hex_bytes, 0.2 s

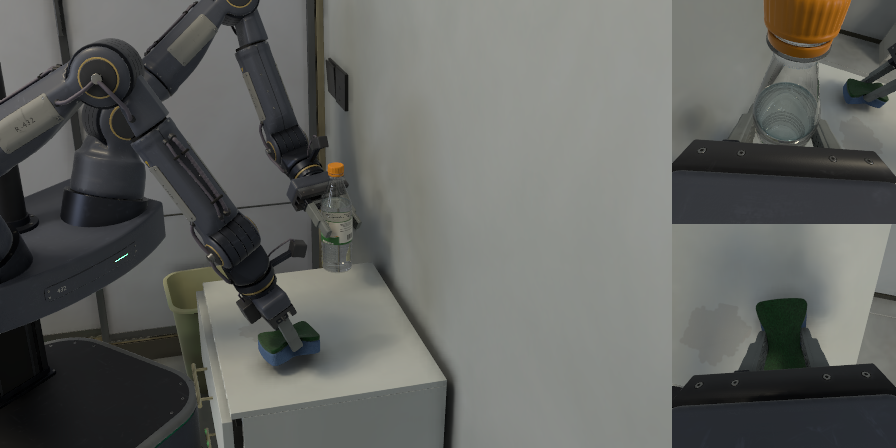R -89 763 1220, 35 91 20, 50 0 -87, 40. L 4 668 1467, 48 50 -72, -83 0 -56, 59. Camera 1291, 0 41 91, 100 1 0

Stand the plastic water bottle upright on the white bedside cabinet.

800800800800800800A77800800800800800800857
